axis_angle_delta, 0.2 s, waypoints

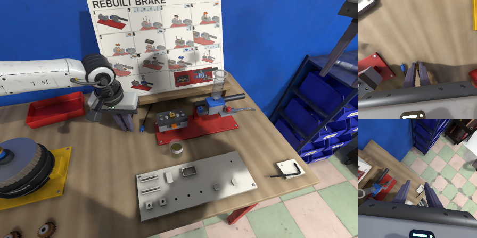R 454 -344 283, 18 -18 -97, -70 -71 0, 48. L 530 183 15, 16 -1 -99, 4 100 0, 12. Base. Head 0 48. Camera 149 0 481, 67 0 -74, 0 -100 0

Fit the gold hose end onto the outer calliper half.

right rotation: 0.61 -0.34 -0.71 0.5
left position: 0.0 0.0 0.1; gripper: 0.0
base: 0.0 0.0 0.0
head: -0.9 0.0
